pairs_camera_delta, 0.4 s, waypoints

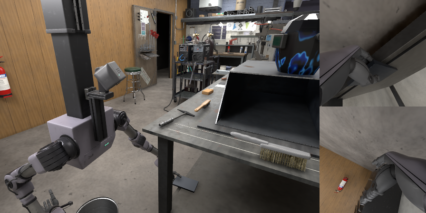R -713 580 1178, -63 -62 48, -35 77 53, 96, tips 15 -12 123, 26 105 124, 5 106 125, -16 106 122, -40 102 103. L 171 601 1508, 79 8 -61, -11 -96 -26, 27, tips 15 -26 124, 22 -68 125, 5 -67 125, -13 -67 122, -32 -68 110. Base. Camera 1097, 0 -94 -35

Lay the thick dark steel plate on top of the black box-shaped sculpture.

R: position x=+1 y=+0 z=+0 rotation rx=+0.0 ry=-0.1 rz=-0.2 | L: position x=+2 y=+0 z=-1 rotation rx=-0.1 ry=+0.1 rz=-0.1 grip=-11 thumb thumb_x=+0 thumb_y=-4 thumb_z=+0 index index_x=+0 index_y=+6 index_z=+0 middle middle_x=+0 middle_y=+8 middle_z=+0 ring ring_x=+0 ring_y=+8 ring_z=+0 little little_x=+2 little_y=+10 little_z=+0 | base forward=+0 left=+0 turn_left=+0.0
